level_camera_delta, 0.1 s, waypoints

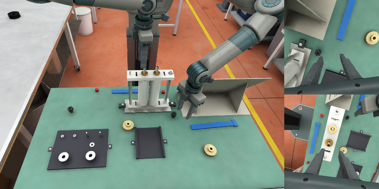R 19 501 654, 0 100 0, 17 0 -98, 45. L 237 718 540, 0 100 0, 53 0 -85, 55. Base. Camera 1602, 3 74 67, 100 -4 0

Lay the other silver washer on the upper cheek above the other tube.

R447536443500472500500 L487503522500468500498 B500500500
